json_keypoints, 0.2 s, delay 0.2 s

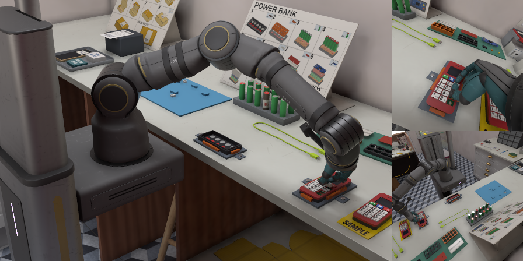R 353 -386 27, -9 41 -91, 99 -10 -14, 0, tips 15 30 90, 15 48 92, 6 36 58. Base. Camera -500 -971 640, 57 70 -44, 78 -63 0
{"arm": {"points": [363.4, -434.5, 136.5, 343.0, -384.5, 28.9, 362.7, -386.5, 26.1], "thumb": [15.0, 29.8, 90.4], "index": [15.3, 47.6, 92.1], "middle": [5.6, 36.4, 57.5]}, "base": [0.0, 0.0, 0.000]}

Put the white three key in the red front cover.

{"arm": {"points": [365.4, -436.0, 135.8, 344.9, -387.5, 27.5, 364.6, -389.4, 24.8], "thumb": [14.5, 32.3, 88.8], "index": [15.5, 45.0, 90.8], "middle": [5.6, 36.4, 57.4]}}
